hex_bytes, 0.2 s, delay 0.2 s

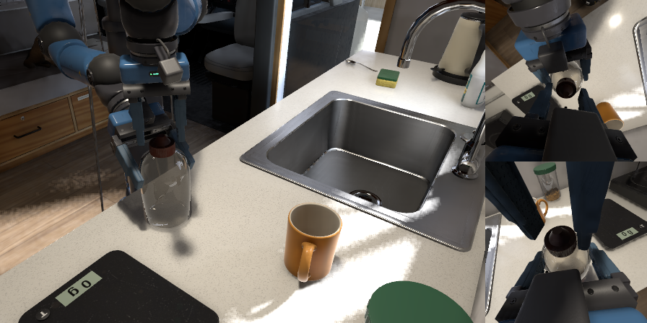R -121 371 541, 54 50 -68, -79 0 -62, 86. L -120 299 539, 0 100 -1, 97 0 25, 52. Camera 1383, 2 54 84, 100 -4 0

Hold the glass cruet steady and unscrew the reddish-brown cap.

8008008008008008004167FE8038277FC80C7FF726
